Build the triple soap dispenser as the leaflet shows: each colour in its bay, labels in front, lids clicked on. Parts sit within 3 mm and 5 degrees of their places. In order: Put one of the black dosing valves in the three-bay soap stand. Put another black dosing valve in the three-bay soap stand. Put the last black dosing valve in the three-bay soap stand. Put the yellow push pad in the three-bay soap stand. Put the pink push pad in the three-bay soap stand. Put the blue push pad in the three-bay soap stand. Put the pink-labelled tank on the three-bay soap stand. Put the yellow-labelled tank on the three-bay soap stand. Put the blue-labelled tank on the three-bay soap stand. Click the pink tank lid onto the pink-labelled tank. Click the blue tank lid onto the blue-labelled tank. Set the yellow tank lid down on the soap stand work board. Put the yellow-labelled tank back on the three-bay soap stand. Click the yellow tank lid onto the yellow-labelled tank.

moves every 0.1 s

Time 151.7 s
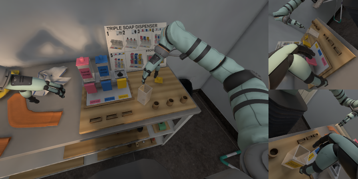C549 R516587341500600500421500439040t512503605i513576605m505536562e589561314 L422577307496599512409501458067t512501604i520421605m506421606e365550235 E486543

R489514490500480499500 L460492490488484495500
R492510492500485499500 L470493492491488496500
R496505495500491500500 L483495495495493498500
L494497497
hold
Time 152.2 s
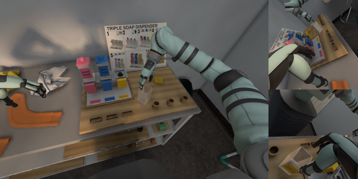C549 R513591339500600500435500424040t512503605i513576605m505536562e582563316 L411575304500600501417500444067t512501604i520421605m506421606e363543226 E486543

L501499499500500500500
R501499499
hold
L501498499
R501500499
R502507499
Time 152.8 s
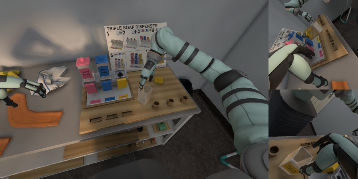C549 R513591339500600500435500424040t512503605i513576605m505536562e583563316 L411575304500600500417500444067t512501604i520421605m506421606e363543226 E486543

R502515499
R501518500
R501518499t500502500i500496500
R501513499501500501500t500504500i500494500
R501508499i500494500
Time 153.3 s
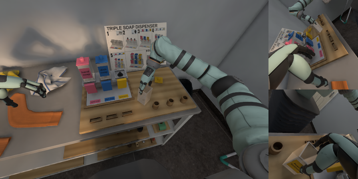C549 R514600339500600500435500424037t512504605i513573605m505536562e583569314 L411575304500600500417500444067t512501604i520421605m506421606e363543226 E486543

R501503499t500503500i500494500
Rt500503500i500494500
Rt500503500i500499500
Rt501506500i501494500m500500499
Rt501514499i501486499m500500497
Rt501520498i502479497
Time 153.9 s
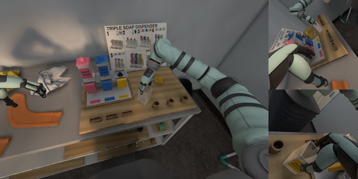C549 R514602339500600500435500424032t513508605i513568605m505537561e583570314 L411575304500600500417500444067t512501604i520421605m506421606e363543226 E486543

Rm500500497
R502499499t501522497i502478496m500500497
hold
Rm500500497
hold
hold
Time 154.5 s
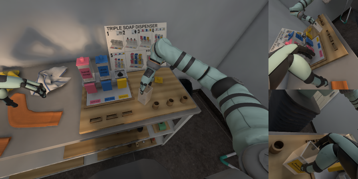C549 R514602339500600500435500424031t512508605i513567605m505537556e583570314 L411575304500600500417500444067t512501604i520421605m506421606e363544226 E486543

R500493499m500500498
R500486500500502500500
R498478501499506500500
R495470502499511500500m500501498
R492466504499517500500
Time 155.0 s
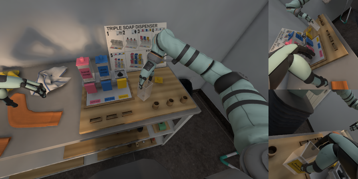C549 R512591340500600499426500433031t513508605i513567606m505537554e583565315 L411575304500600500417500444067t512501604i520421605m506421606e363543226 E486543

R490466506498523500500
R488466507498526501500
R488466508498527501500
R489466507498527501500e501487501
R489467507498527502500
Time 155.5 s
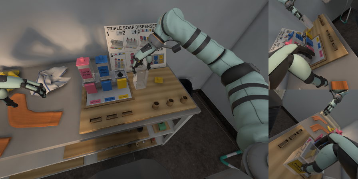C549 R506575344499600496404497472032t512508605i513566606m505538553e585556316 L411575304500600500417500444067t512501604i520421605m506421606e363544226 E486543

R489472507498526502500
R489478507499526502500
R488486507499526502500
R489493507499526503500
R489496506499526503500
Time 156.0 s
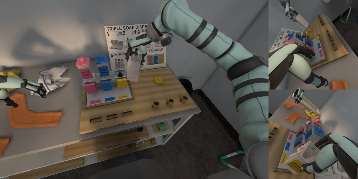C549 R498565349492600495404493527032t512508605i513566606m505538553e586550316 L411575304500600500417500444067t512501604i520421605m506421606e363544226 E486543

R489497506500527502500
R489498506500527502500
R489498506500526503500
R489498506500526503500
R489498506500527502500
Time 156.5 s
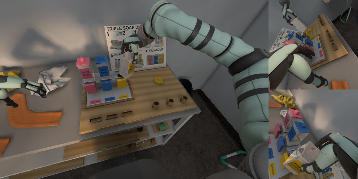C549 R491565353486599499430490571032t512508605i513566606m505538553e584545317 L411575304500600500417500444067t512501604i520421605m506421606e363544226 E486543

R488499506501527502500
R488500506501526502500
R489502506501525502500
R490504505501523502500
R493505503501518501500
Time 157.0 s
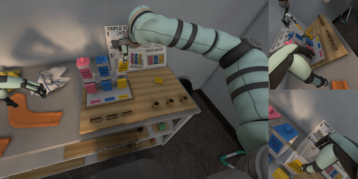C549 R485566357484598507469488594032t512508605i513566606m505538553e574540321 L411575304500600500417500444067t512501604i520421605m506421606e364544226 E486543

R496504502501512501500
R499501501501506500500
hold
hold
R502501499501500502500
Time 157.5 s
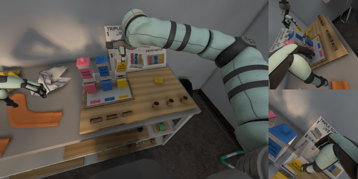C549 R484568358484598510477487596032t512508605i513566606m505538553e571539322 L411575304500600500417500444067t512501604i520421605m506421606e363544226 E486543

R502503500501500503500
R502504500
R501504499
R502502498
R504500497
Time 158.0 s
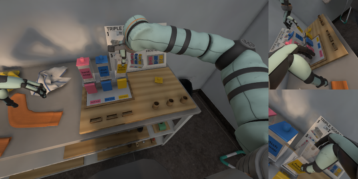C549 R485570358482598510477486596032t512508605i513566606m505538553e572541321 L411575304500600500417500444067t512501604i520421605m506421606e364544226 E486543

R503500498500500499500
R501502500498500498500
R496503503496500494500
R492502504495500491500
R494500502496500493500
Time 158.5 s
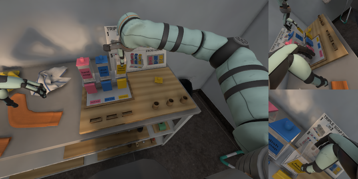C549 R483572359491600505476493597032t512508605i513567606m505538553e567540322 L411575304500600500417500444067t512501604i520421605m506421606e363544226 E486543

hold
R501498499
hold
R501499499
R497500501498500497500
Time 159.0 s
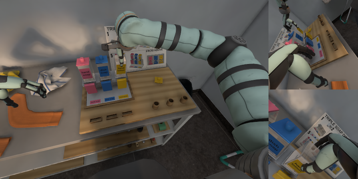C549 R482572360493600504476495597032t512508605i513567606m505538553e565539323 L411575304500600500417500444067t512501604i520421605m506421606e363544226 E486543

R494501503496500494500t501517498i502484497
R496500502t500506500i500494500
R499500500t500499500i500501500
R502499499t500499500i500501500
R503498499500500500500t500498500i500502500
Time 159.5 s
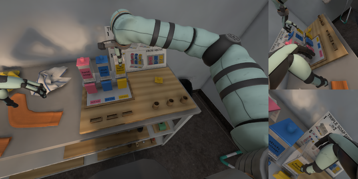C549 R481573361498600500476499597035t512506605i513569606m505538553e561538323 L411575304500600500417500444067t512501604i520421605m506421606e364544226 E486543

R502495499t500498500i500502500
R501491499t500494500i500507500m500500501
R500482499t500495500m500499505
R502476499t500503500i500497500m500499510
R512482501500499500500t500510500i500490500m500499508
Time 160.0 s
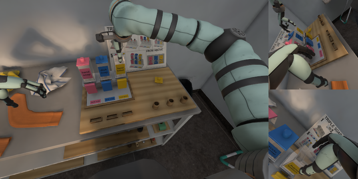C549 R482566361498600500476499597038t512503605i512572606m505536559e561534323 L411575304500600500417501444067t512501604i520421605m506421606e364544226 E486543

R523492505m500500505
R532503509500498500500t500510500i500490500
R539512511500497500500t500509500
R542523512500496499500t500501500i500497500
R541530512500496499500t501504499i501492498
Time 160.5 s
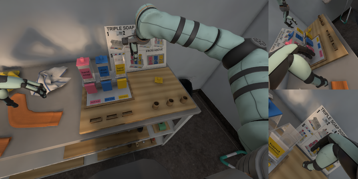C549 R500573366499600500470499595021t512515605i513561606m505536562e576539320 L411575304500600500417501444067t512501604i520421605m506421606e363544226 E486543

R540534511500497500500t500501500i500499500
R540535511500497500500i500497499
R541535511500497500500t501508499i501494499m500500499
R541534511500497500500t500501500i500501500m500500501
R540534511500497499500t500502500
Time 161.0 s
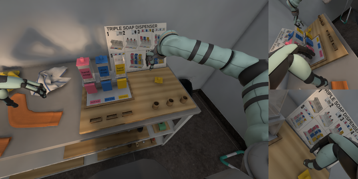C549 R522592373499600500465499594014t513520604i513556605m505536562e593550312 L411575304500600501417501444067t512501604i520421605m506421606e363544226 E486543

R539534511500497499500t500499500i499505501m500500501
R537532510500497500500
R534529509500497500500
R527523507
R518515505500499500500
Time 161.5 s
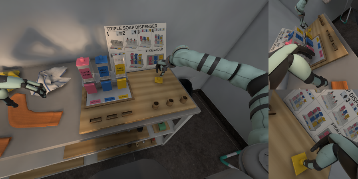C549 R539608378500600500460500592016t513519604i513559606m505536563e602557306 L411575304500600500417500444067t512501604i520421605m506421606e363544226 E486543

R509507502
hold
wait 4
R500498499
hold
hold
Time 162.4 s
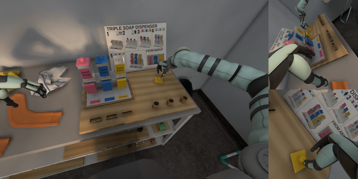C549 R541610379500600500460500592016t513519604i513559606m505536563e602557305 L411575304500600500417500444067t512501604i520421605m506421606e363544226 E486543

R500506499
R500514499501500500500
R501517499
R501516499t500503500i500496500
R501512499t500505500i500494500
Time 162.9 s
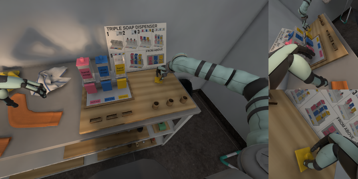C549 R541618379500600500460500592014t513520604i513558606m505536563e602561305 L411575304500600500417500444067t512501604i520421605m506421606e363544226 E486543

R500506499i500494500
R500502499t500504500i500494500
Rt500503500i501494500
Rt500503500i501494500
Rt500501500i501497499
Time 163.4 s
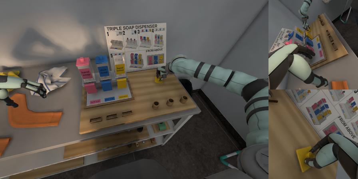C549 R541619379500600501460499592007t513524605i513552606m505536563e601562305 L411575304500600500417500444067t512501604i520421605m506421606e363544226 E486543

R500498499t500505498i501493497m500500498
R500494499t501510497i501490496m500500497
R500487499i501491497
R500477499m500500497
R500468499500500499500m500500497
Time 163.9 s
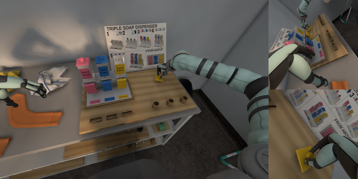C549 R541612379500600501460499592006t513525604i513550605m505537559e602560305 L411575304500600500417500444067t512501604i520421605m506421606e363544226 E486543

R500458499
R499451499m500500497
R496450498500499500500
R490452496500498500500
R477459492500496500500m500500498
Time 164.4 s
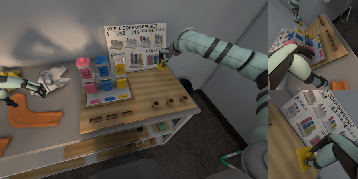C549 R537587378500600501458499591006t513525604i513550605m505537556e602549306 L411575304500600500417500444067t512501604i520421605m506421606e363544226 E486543

R466467488499493500500
R460472487499492500500
R459473486500492500500m500501498
R460472486500492500500
R460472486500492501500
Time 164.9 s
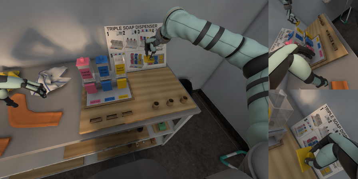C549 R515572371501600500445500583007t513525604i513550605m506538553e592543313 L411575304500600500417500444067t512501604i520421605m506421606e363544226 E486543

R460473486500492501500
R460474486500492500500
R459475486500492500500
R458477486500492500500
R459485485500491500500
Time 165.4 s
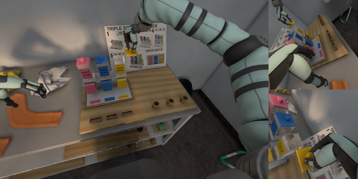C549 R492560364501600500433501574007t513525604i513550605m506538553e576537320 L411575304500600500417500444067t512501604i520421605m506421606e363544226 E486543

R462493486500492501500
R471500489500494501500
R481504493500496500500
R492502496
R499499498
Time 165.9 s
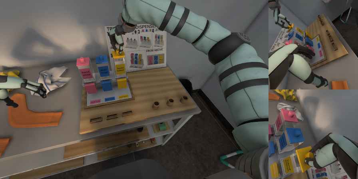C549 R480561360501600500427501568007t513525604i513550605m506538553e565537323 L411575304500600500417500444067t512501604i520421605m506421606e364544226 E486543

hold
hold
R501499499
hold
R502499499
hold
R502499499
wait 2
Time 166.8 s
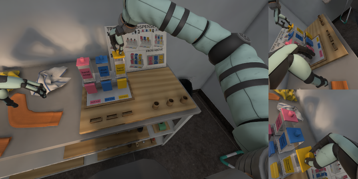C549 R480561360501600500427501568007t513525604i513550605m506538553e565537323 L411575304500600500417500444067t512501604i520421605m506421606e363544226 E486543

R501502500498499497500
R500506501495499494500
R500506501496500495500
R500506500499500498500
R500503500
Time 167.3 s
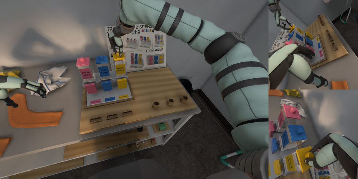C549 R480564360507600495427509567007t513525604i513550605m506538553e562537323 L411575304500600500417500444067t512501604i520421605m506421606e364544226 E486543

R500500501501500501500
R501500500502500503500
R503501498504500506500
R504501497504500506500
R504502497502500505500
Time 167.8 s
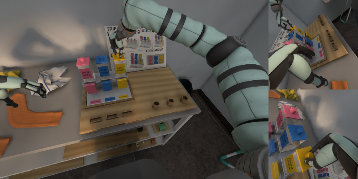C549 R480565361501600500426501567007t513525604i513550605m506538553e566540323 L411575304500600500417501444067t512501604i520421605m506421606e363544226 E486543

R503503498501500503500
R502505499
R501507499
R501508499
R501508500
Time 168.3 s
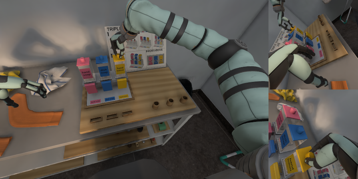C549 R480566361498600501426498568006t513525604i513551605m506538553e567541323 L411575304500600501417501444067t512501604i520421605m506421606e363544227 E486543

hold
R501504500
R501500500
R501497500
R501495499
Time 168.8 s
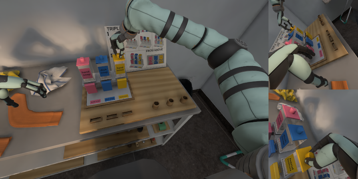C549 R480566361498600500426499567007t513525604i513551605m506538553e567541323 L411575304500600500417500444067t512501604i520421605m506421606e364544226 E486543

R502495498
hold
hold
hold
hold
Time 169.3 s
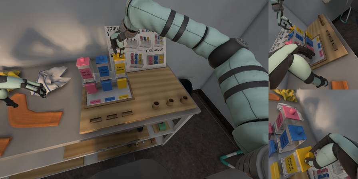C549 R481565360498600500426498567007t513525604i513551605m506538553e567540323 L411575304500600501417500444067t512501604i520421605m506421606e363544226 E486543

R501500499
R501500499t500506499i501492498
R501501499t500502499i500497499
Rt500499500i500501500
Rt500499500i500502500
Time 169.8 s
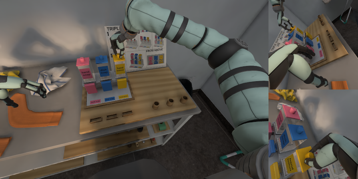C549 R480566360498600500426499567008t513524604i513551605m506538553e567541323 L411575304500600500417500444067t512501604i520421605m506421606e363544226 E486543

R501497499t500499500i500502500
R501495499t500498500i500502500
R501492499t500495500i500507500m500500501
R502487499t500495500m500501503
R503484499t500498500i500503500m500499506
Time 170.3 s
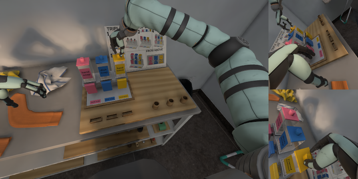C549 R480563360498600500426499567015t513520604i513557606m506538554e567539322 L411575304500600500417500444067t512501604i520421605m506421606e363544226 E486543

R507484501t500495500i500506500m500499506
R514486502t500490500i500510500m500499506
R524487505t500489500i500512500
R533489507t500492500
R539490509
